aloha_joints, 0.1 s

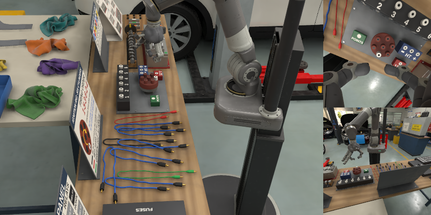R joints -26 18 -55 113 -1 67 -3, 491 -166 217, 0 0 -100, 62 -79 0, 28, tips 0 -27 158, 30 124 158, 0 25 160, -30 124 158. Torso joints 812. Base. Camera 198 1501 1171, 11 -79 -60, -99 -17 3
[-0.462, 0.315, -0.954, 1.975, -0.021, 1.175, -0.053, 0.18, 0.000, -0.027, 0.158, 0.030, 0.124, 0.158, 0.000, 0.025, 0.160, -0.030, 0.124, 0.158, 0.812, 0.000, 0.000, 0.000]

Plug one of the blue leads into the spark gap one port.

[-0.614, 0.265, -0.994, 2.065, -0.061, 1.105, 0.186, 0.18, 0.000, -0.027, 0.158, 0.030, 0.125, 0.157, 0.000, 0.025, 0.160, -0.030, 0.125, 0.157, 0.812, 0.000, 0.000, 0.000]
